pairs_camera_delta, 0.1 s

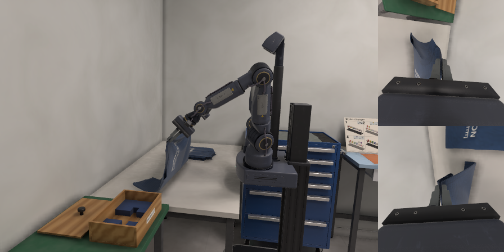R 26 -35 2017, -70 67 24, 69 72 -1, 5. L -93 66 1404, -70 67 25, -69 -73 2, 4. Base. Camera 614, 2 -99 -17

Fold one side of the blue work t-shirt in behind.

R: position x=+20 y=+16 z=-1 rotation rx=-0.6 ry=+0.8 rz=-2.0 grip=-2 | L: position x=+19 y=+16 z=-1 rotation rx=-0.3 ry=+0.4 rz=-2.5 grip=-4 | base forward=+0 left=+0 turn_left=+0.0
